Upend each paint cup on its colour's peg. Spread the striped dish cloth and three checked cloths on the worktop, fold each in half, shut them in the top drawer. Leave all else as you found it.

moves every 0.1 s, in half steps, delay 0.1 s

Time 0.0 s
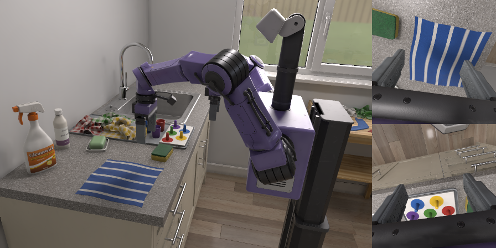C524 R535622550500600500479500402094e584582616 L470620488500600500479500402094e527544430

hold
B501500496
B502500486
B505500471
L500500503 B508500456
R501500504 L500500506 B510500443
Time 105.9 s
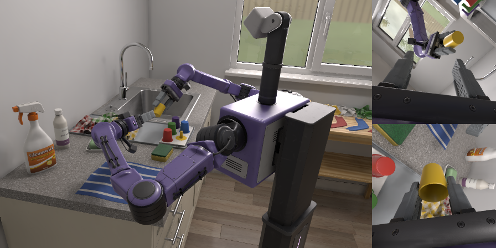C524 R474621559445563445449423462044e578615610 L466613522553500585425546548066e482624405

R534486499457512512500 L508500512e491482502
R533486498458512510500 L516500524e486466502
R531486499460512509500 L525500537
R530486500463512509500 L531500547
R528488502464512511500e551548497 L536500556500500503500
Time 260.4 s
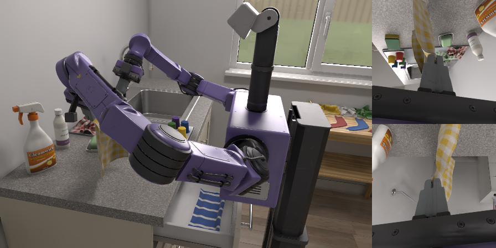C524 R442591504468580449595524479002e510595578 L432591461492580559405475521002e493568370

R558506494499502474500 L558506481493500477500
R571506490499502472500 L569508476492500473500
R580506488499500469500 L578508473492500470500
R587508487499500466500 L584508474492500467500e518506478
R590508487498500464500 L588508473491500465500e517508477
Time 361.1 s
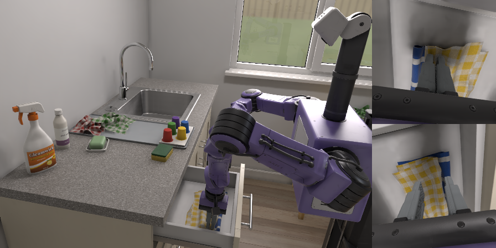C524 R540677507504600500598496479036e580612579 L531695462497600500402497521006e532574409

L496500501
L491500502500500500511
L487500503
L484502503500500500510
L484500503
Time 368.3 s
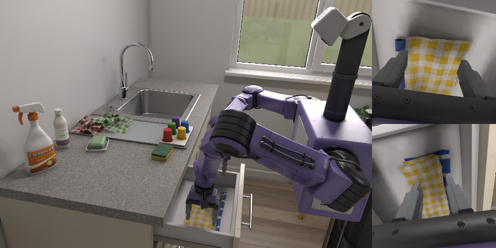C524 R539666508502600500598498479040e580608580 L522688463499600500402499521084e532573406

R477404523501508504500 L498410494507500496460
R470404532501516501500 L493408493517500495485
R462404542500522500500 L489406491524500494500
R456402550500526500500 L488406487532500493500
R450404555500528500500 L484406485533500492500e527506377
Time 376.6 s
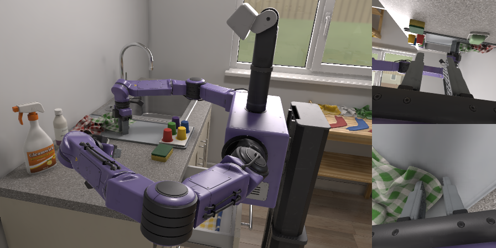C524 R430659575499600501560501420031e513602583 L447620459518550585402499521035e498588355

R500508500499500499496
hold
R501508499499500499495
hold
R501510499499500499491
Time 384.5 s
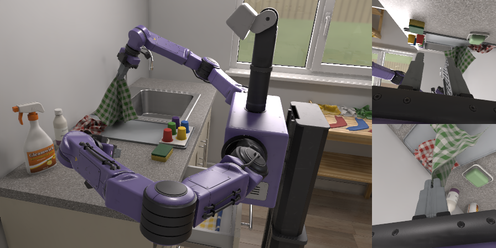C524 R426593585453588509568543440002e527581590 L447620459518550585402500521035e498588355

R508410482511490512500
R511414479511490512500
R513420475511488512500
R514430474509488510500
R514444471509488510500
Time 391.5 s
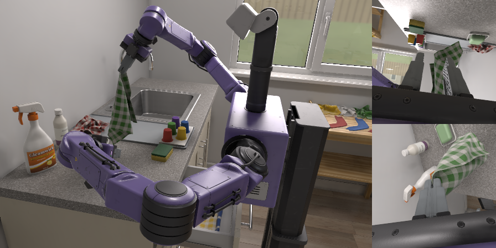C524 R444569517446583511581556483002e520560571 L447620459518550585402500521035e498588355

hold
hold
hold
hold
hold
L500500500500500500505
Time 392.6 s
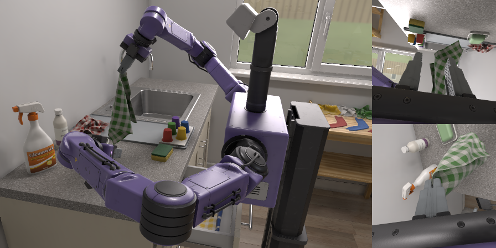C524 R444569516445583508582556488002e520561572 L447620460518549585402499521040e498588355

R496498493500468500500 L499500511506500500500
R495500491500464500500 L498500513506500500500
R495500491500464500500 L498500513507500499500
R493498493499462501500 L496498514509500498500
R495498491499460501500 L496498514509500498500
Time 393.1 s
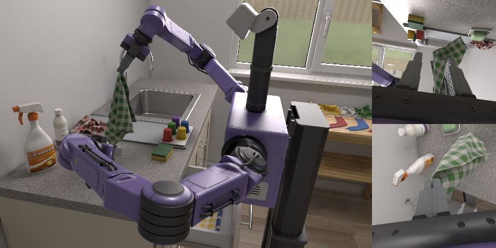C524 R443569515444583495583556507002e520564574 L446619462518545587402499521040e497589356

R494498490500458500500 L498498515509500498500
R494498490500456500500 L498498515507500499500
R494498490500456500500 L498498515507500499500
R494498490499454501500 L496498517509500498500
R496500490499454501500 L496498517509500498500
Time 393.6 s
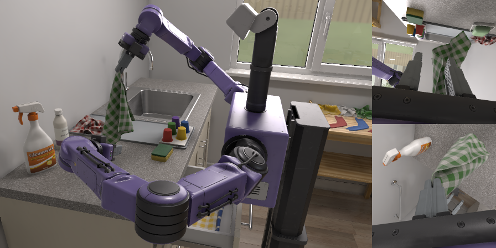C524 R441569513448583479577556531002e518568576 L446619465519540590402500521040e495589357

R496498490499454501500 L496500517509500498500
R496500490500454500500 L498498515509500498500
R496498490500454500500 L498498515509500498500
R496498490500454500500 L498498515509500498500
R496498490500456500500 L496498517507500499500
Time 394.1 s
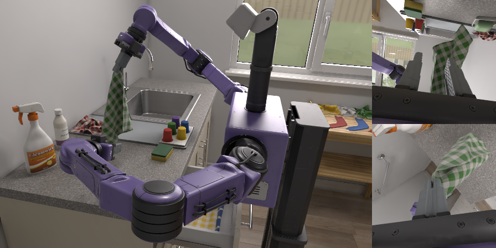C524 R440568511457583463562556554002e516570576 L445619468520534592402500521040e493591359

R498498491500456500500 L498498515507500499500
R496500493499458501500 L498498515509500498500
R499500493499458501500 L496498514509500498500
R499500493499460501500 L496498514507500499500
R500498494500462500500 L498500513507500499500
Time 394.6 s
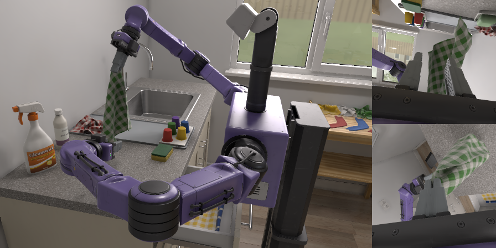C524 R440568509471582451543557570002e514571573 L444619472520529594402500521040e491592360

R499498496500466500500 L499498511507500499500
R500498494500468500500 L498500510
R499498496501470501500 L499498508506500498500
R500498497501474501500 L498498507504500499500
R500498497500478500500 L500498506504500499500
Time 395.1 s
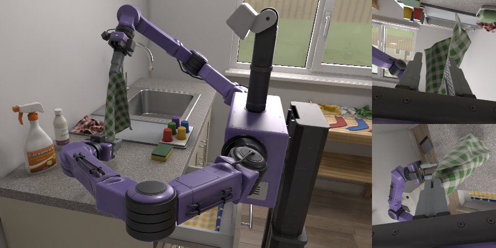C524 R439568508484582446524557579002e511570568 L444618474521524595402500521040e490593361

R501500499500484500500
R501500499
hold
hold
hold
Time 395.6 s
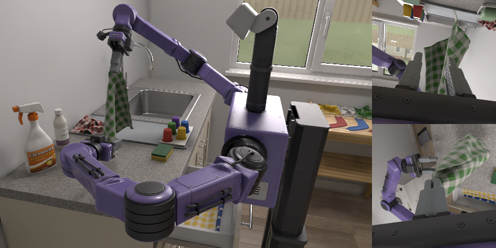C524 R440568508490583444515557581002e510568566 L444618475521522595402500521040e489594362

hold
hold
hold
hold
hold
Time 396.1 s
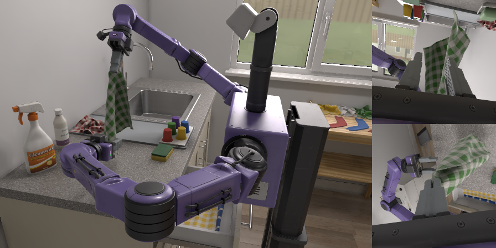C524 R440568508489583445515556581002e510568566 L444618475521522595402500521040e489594362

hold
hold
hold
hold
hold
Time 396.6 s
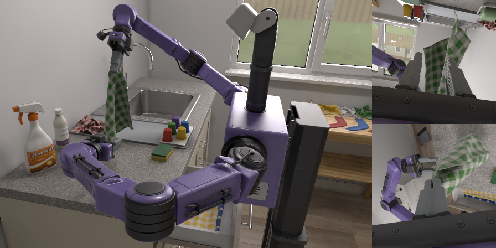C524 R440568508489583445515556581002e510568566 L444618475521522595402500521040e489594362

hold
hold
hold
hold
hold
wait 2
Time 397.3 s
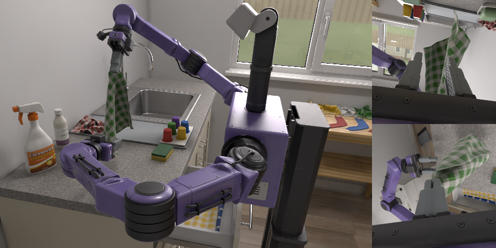C524 R440568508489583445515556581002e510568566 L444618475521522595402500521040e489594362

hold
hold
R500500500500506500500
R500500500500514500500
R500500500500522500500
R500500500500528500500
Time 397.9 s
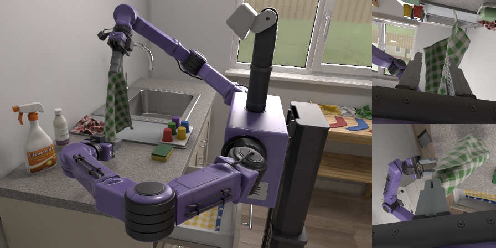C524 R439568508487583445518556581002e510569566 L444618475521522595402500521040e489594362

R500498500500532500500
R499498499500534500500
R499500499500538500500
R500500500499538501500
R501500499499540501500e507510517
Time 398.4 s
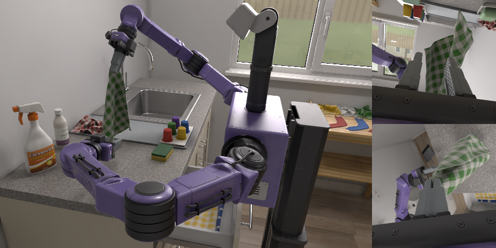C524 R439568507475583450537556574002e512570570 L444618475521522595402500521040e489594362

R501498501500540500500
R500498500500540500500
R500498500500538500500
R500500500500536500500 L500500500
R501500501500532500500
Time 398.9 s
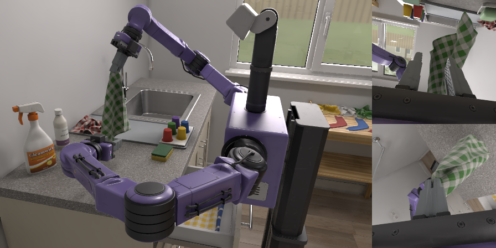C524 R439568508461582459556557560002e514571573 L444618475521522595402500521040e489594362

R501500501500528500500
R501500501500524500500
R500500500500516500500
hold
hold
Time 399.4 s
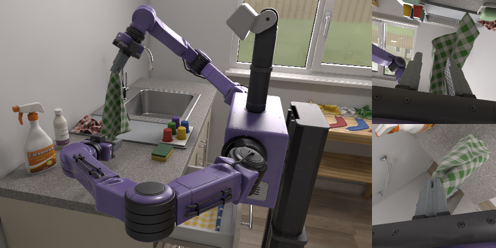C524 R439568508455582466566557550002e515570574 L444618475521522595402500521040e489594362

hold
hold
hold
hold
hold
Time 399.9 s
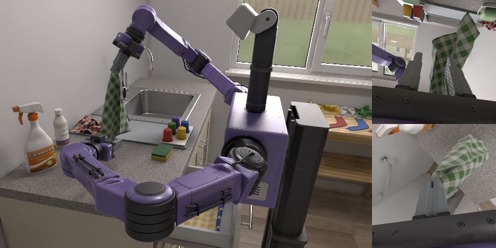C524 R439568508454582466566557549002e515569574 L444618475521522595402500521040e489594362

hold
hold
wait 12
L502498511501500501492
L504498526
L507498544
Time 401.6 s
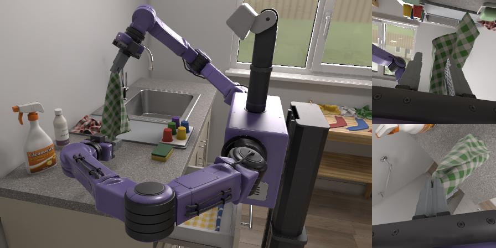C524 R439568508454582466566557549002e515569574 L444618475521522595402500521033e489594362

L509498556
L510496566500498500500
L511496570
L513494572
L512494567
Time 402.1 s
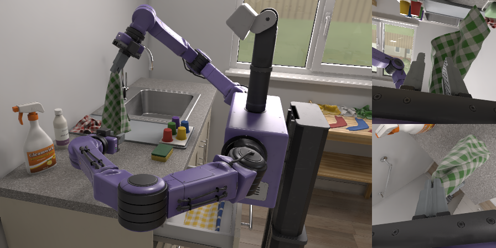C524 R439568508454582466566557549002e515569574 L446618486521522595402500521032e484593368

L511496557
L507496544
L505498527
hold
hold
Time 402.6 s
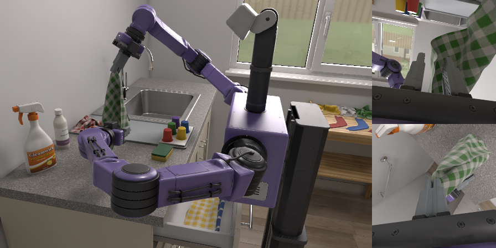C524 R439568508454582466566557549002e515569574 L448617497520522595402500521032e480592374

L500500500
hold
hold
L500500500500500500468
hold
hold
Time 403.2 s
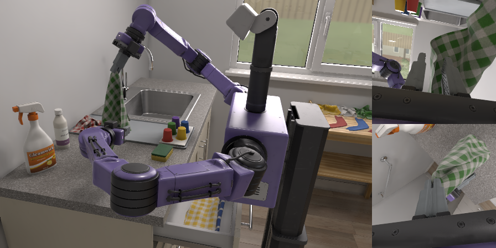C524 R439568508454582466566557549002e515569574 L448617498520522595402500521014e480592375

hold
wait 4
R500502500499506499500 L496496490494500502500
R499504501497512497500 L491492478487500503500
R499506501496516496500 L484486464480500507500
R499508501495520494500 L480484453474500510500
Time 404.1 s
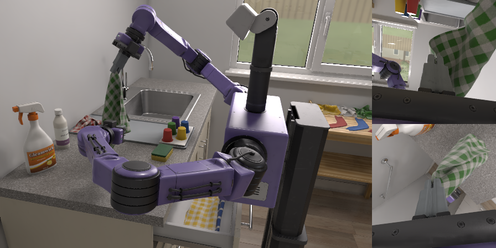C524 R439568508454582467568557546002e515570574 L447616496520526595402499521002e480590374

R500510500495522494500 L476480443470498511500
R497510500495524494500 L475478439467498511500
R497512500495524494500 L474474440467498511500
R496512501493524495500 L472474442465500512500
R496514501491522492500 L470472449465498515500
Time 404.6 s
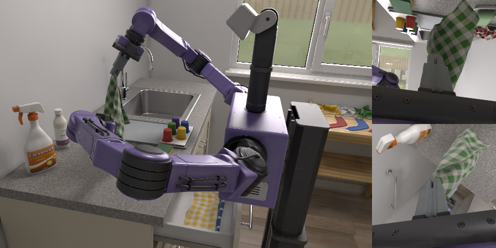C524 R438570508452583472577555533002e515570574 L442612484516546587402496520002e485579372

R491516502488520492500 L469470453466496519500
R489518502488518492500 L466468455466496522500
R486520502488516492500 L466466455465494523500
R484520500486516494500 L464464457463494525500
R484522500485516492500 L463462458464494526500
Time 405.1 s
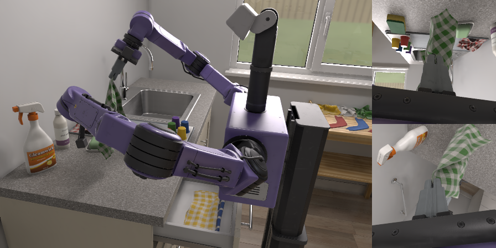C524 R436574508453583471583553517002e514572574 L435606475506568573403487520002e490568373

R484522503485518492500 L464462462464494526500
R484522503488518492500 L464464465466494525500
R484524503486516494500 L468468473467492524500
R483526502485512495500 L467470478470490524500
R483530502482510495500 L467472481472490522500
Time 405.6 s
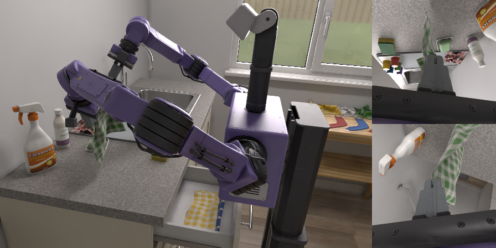C524 R433579509454583468587549502002e512575574 L428598467490583555405475520002e494558379

R483532502480510496500 L467472484473488524500e511468530
R483532502480510496500 L468474485473488521500
R483532502483510496500 L468474485475488523500
R484530500483510496500 L471476486476490521500
R486528502486510496500 L472478487478492520500
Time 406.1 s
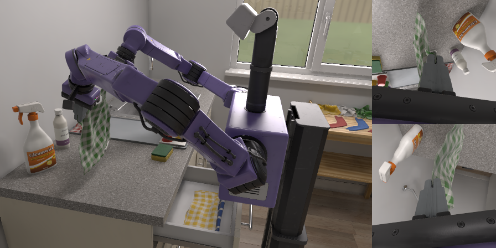C524 R429585509454580461588546489002e511582577 L421593464472589537409464518002e496551385

R487524501486508496500 L478480490481492517500
R490518501487506498500 L482484492482492513500
hold
L495494497494498505500
R500502500500502500500
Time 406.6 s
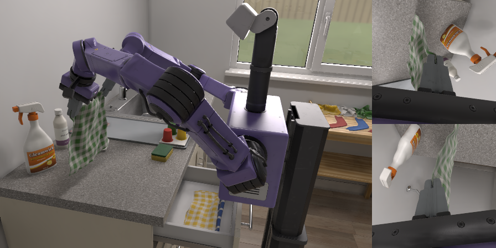C524 R427589509453577456588543481002e511587578 L417590462462589524412457519002e499547391

hold
hold
hold
hold
hold
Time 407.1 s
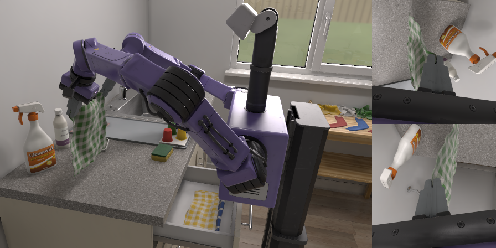C524 R427590509453577457588543481002e511587578 L417590462461589524412456519002e499547391

hold
hold
hold
hold
hold
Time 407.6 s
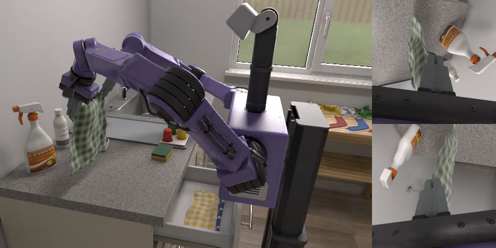C524 R427590509453577457588543481002e511587578 L417590462461589524412456519002e499547391

hold
hold
hold
hold
hold
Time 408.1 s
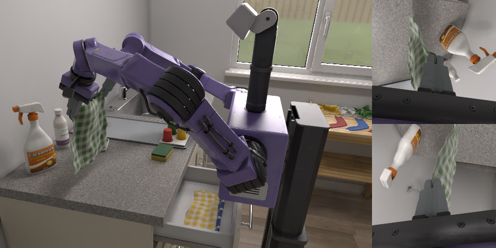C524 R427590509453577457588543481002e511587578 L417590462461589524412456519002e499547391

hold
hold
hold
hold
hold
R490504501500500506500 L490504501501500504500
